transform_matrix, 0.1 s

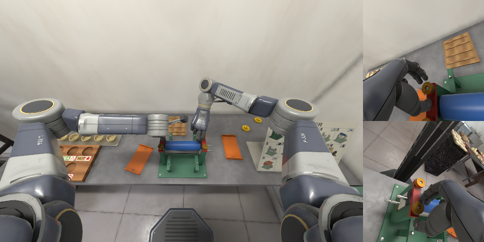R 473 -94 1018, 0 1 -100, -96 29 0, 41, tips 15 19 124, 21 77 125, 6 74 125, -10 40 66, -21 39 60. L 469 109 1018, 0 0 -100, -92 -38 0, 39, tips 10 -20 123, 24 -74 125, 6 -74 125, -10 -41 66, -21 -39 60. Base. Head 0 48. Camera 115 8 1519, 66 0 -75, 0 -100 1
right matrix: -0.293 -0.956 0.003 0.473 -0.956 0.293 0.009 -0.094 -0.010 0.000 -1.000 1.018; gripper: 0.041; thumb: 0.015 0.019 0.124; index: 0.021 0.077 0.125; middle: 0.006 0.074 0.125; ring: -0.010 0.040 0.066; little: -0.021 0.039 0.060
left matrix: 0.381 -0.925 0.005 0.469 -0.925 -0.381 -0.004 0.109 0.006 -0.003 -1.000 1.018; gripper: 0.039; thumb: 0.010 -0.020 0.123; index: 0.024 -0.074 0.125; middle: 0.006 -0.074 0.125; ring: -0.010 -0.041 0.066; little: -0.021 -0.039 0.060
base: 0.000 0.000 0.000
head: 0.002 0.840

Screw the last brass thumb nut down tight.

right matrix: -0.263 -0.965 0.002 0.471 -0.965 0.263 -0.004 -0.104 0.003 -0.003 -1.000 1.018; gripper: 0.040; thumb: 0.015 0.019 0.125; index: 0.023 0.074 0.125; ring: -0.010 0.040 0.065
left matrix: 0.425 -0.905 0.000 0.468 -0.905 -0.425 0.007 0.103 -0.006 -0.003 -1.000 1.018; gripper: 0.040; thumb: 0.020 -0.020 0.124
base: 0.000 0.000 -0.003
